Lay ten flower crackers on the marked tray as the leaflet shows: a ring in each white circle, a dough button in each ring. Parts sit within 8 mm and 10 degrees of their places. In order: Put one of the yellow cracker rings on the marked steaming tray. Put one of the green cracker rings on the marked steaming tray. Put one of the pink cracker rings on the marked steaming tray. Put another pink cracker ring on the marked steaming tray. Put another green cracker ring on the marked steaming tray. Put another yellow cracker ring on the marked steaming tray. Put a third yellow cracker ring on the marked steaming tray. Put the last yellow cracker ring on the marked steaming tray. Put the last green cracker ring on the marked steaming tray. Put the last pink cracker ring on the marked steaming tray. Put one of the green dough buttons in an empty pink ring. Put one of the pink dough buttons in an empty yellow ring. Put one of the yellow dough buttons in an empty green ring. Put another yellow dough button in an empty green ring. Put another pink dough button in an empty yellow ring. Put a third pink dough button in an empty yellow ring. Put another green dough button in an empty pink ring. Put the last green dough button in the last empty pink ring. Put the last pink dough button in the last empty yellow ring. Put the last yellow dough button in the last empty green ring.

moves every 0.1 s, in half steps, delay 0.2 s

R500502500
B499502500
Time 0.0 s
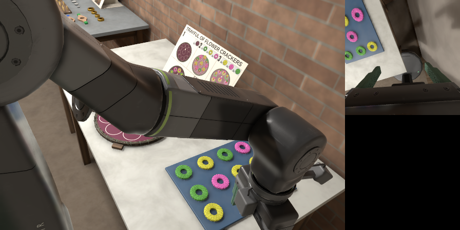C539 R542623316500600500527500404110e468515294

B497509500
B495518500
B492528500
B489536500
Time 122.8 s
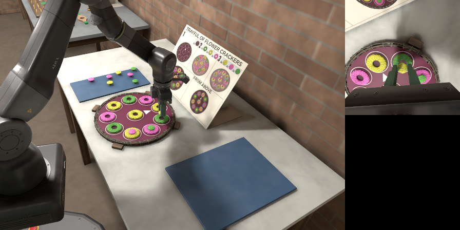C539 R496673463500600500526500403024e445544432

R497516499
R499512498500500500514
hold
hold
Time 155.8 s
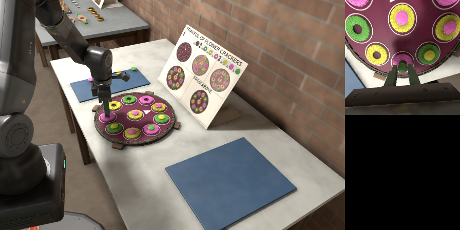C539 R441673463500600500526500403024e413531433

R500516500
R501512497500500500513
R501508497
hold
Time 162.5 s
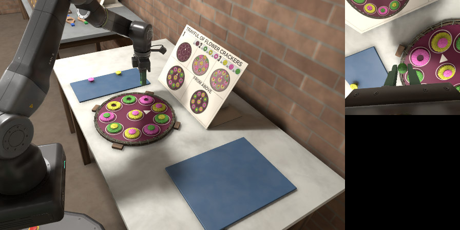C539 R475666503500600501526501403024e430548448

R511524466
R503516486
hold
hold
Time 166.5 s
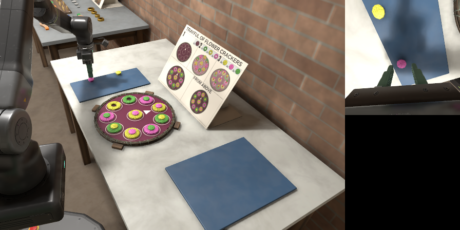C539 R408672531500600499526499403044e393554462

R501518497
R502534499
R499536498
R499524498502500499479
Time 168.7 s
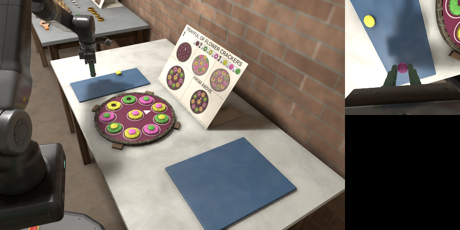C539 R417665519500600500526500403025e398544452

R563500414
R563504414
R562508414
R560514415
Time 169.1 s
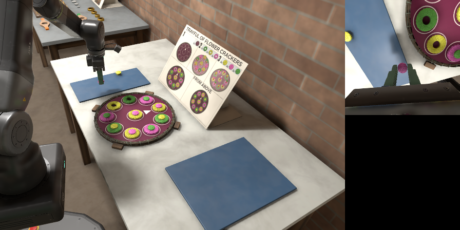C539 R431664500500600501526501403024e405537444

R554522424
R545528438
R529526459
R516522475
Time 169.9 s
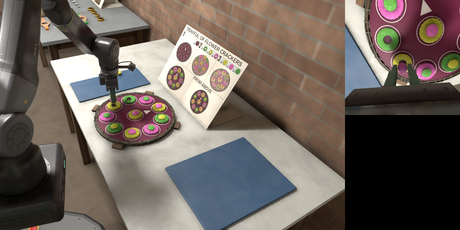C539 R444671482500600500526500403024e414536440

hold
hold
R502502499
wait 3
R499512498
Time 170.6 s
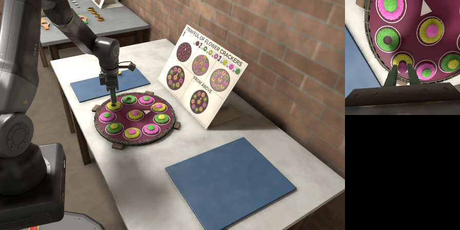C539 R444671482500600500526500403024e414536440

R499522498
R499524498
R499520498
R499516498
R499512498500500500514
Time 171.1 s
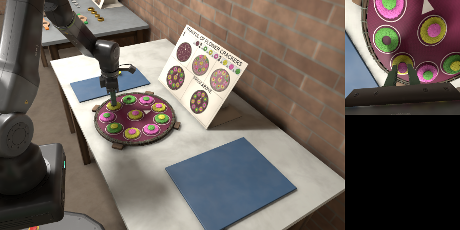C539 R444675482500600500526500403024e415538443

R500508500
R500504500
hold
hold
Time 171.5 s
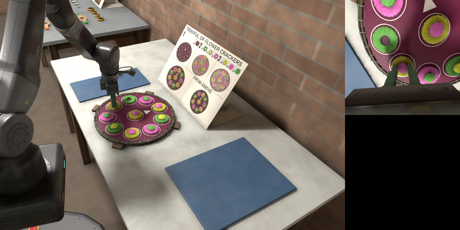C539 R444677482500600500526500403038e415539444

hold
R500484500
R499464509500500500506
R495448538
R494446569
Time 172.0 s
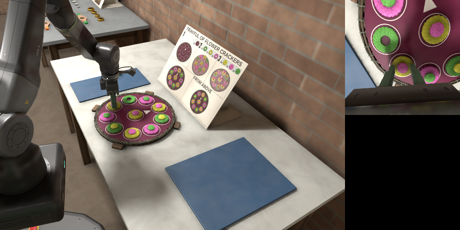C539 R444675482500600500526500403038e414537442

R492458591
R490478604
R489492611
R491498611
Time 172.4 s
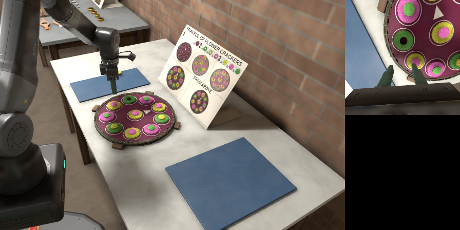C539 R443665498500600500526500403044e411539445

R490500609
R490504609
R490508609
R490514609
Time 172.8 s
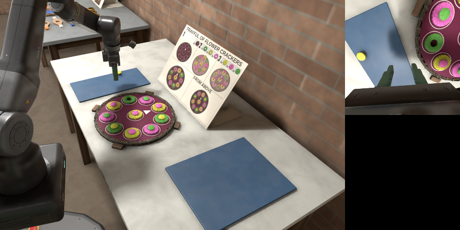C539 R441664521500600500526499403044e410550457

R492524597
R493532582
R495530555
R497524531
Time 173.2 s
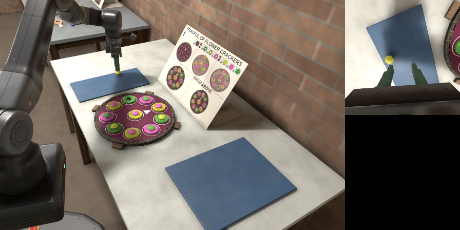C539 R439668544500600499526499403044e409567469

R500514511
hold
hold
hold
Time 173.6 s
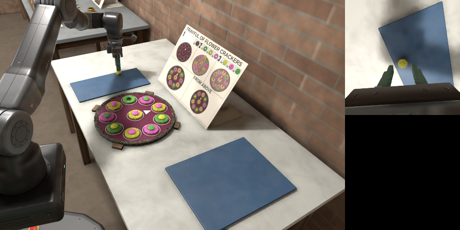C539 R438672550500600500526500403044e409572472

hold
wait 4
R501518497
R500534496
R499536496
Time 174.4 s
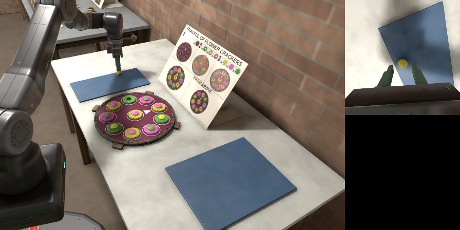C539 R438672550500600500526500403044e409573472

R499522498501500502479
R499514498
hold
R499502498
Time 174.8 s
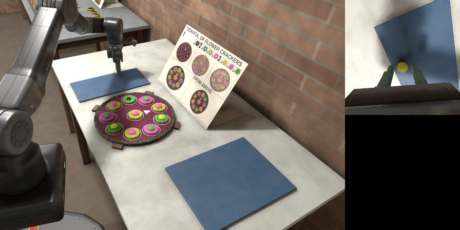C539 R438678550500600500526500403044e410575473

hold
hold
hold
hold
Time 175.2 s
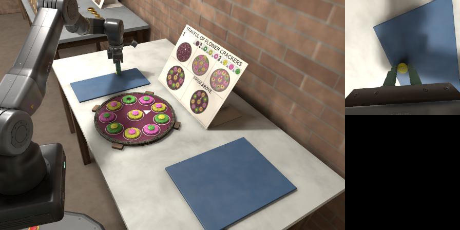C539 R438679550500600500526500403026e410576473

hold
R501486497
R503468492
R509446473
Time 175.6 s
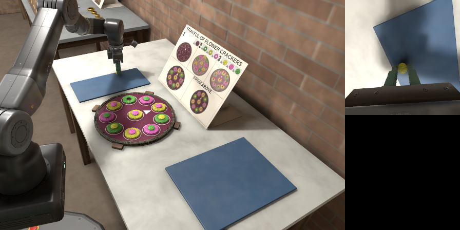C539 R438678550500600500526500403024e410575473

R516436453
R525448431
R531470413
R536486403
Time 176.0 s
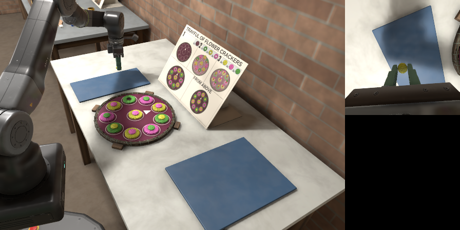C539 R442666541500600501526501403024e411562466

R535492401
R535500401
R536502403
R538508402
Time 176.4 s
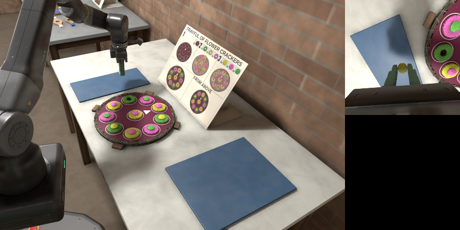C539 R449664520499600501526501403024e415549455

R537514405
R530522416
R525528431
R516526453
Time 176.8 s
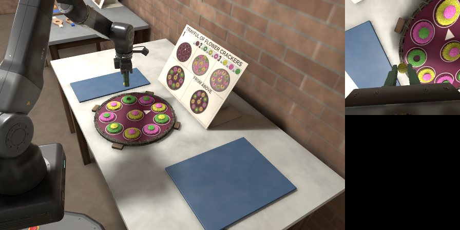C539 R456667501499600501526501403024e420543446

R508522471
hold
R500504496
hold
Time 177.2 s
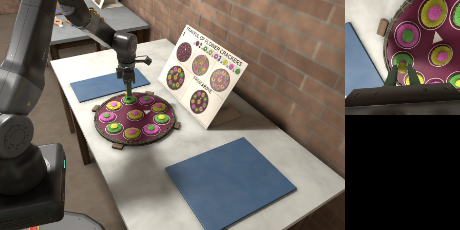C539 R459671494499600500526500403024e422543445

hold
hold
hold
R500502500
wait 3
R499512498
R499522498
R499524498
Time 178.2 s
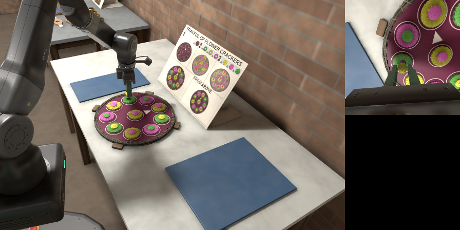C539 R459671494500600500526500403024e422543446

R500520500
R499516498
R499512498499500498514
R499506498
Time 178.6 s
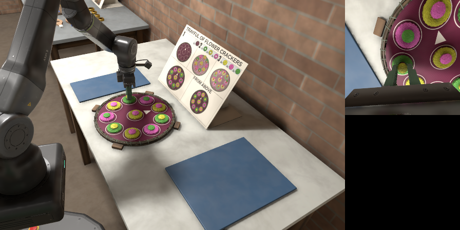C539 R459676494499600500526500403024e423546448

R500504500
hold
hold
hold
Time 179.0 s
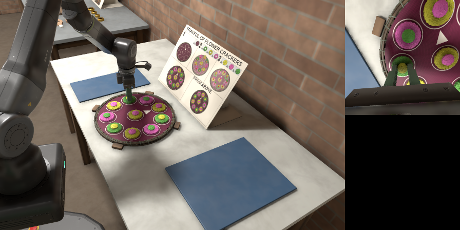C539 R459677494500600500526500403030e423546449

hold
hold
R499484498
R499462498500500500532
R499432496
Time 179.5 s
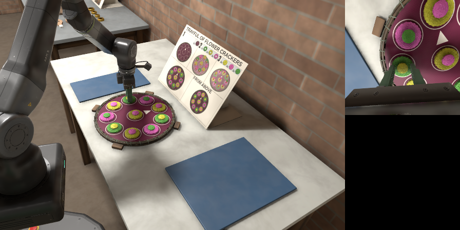C539 R459676494500600500526500403038e423546448

R498410494
R496396491
R492398486
R483408468
